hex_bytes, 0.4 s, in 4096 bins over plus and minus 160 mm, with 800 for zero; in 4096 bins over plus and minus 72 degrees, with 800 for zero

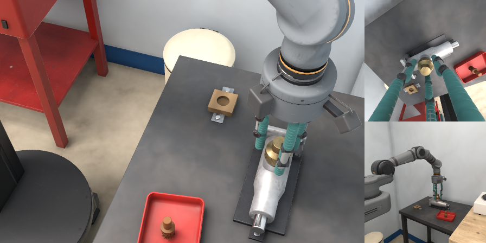R 157 695 468, 0 100 0, -4 0 -100, 51. Camera 792, 0 80 61, 100 0 0

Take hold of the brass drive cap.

7FC7FD8028017FC2DF9AD
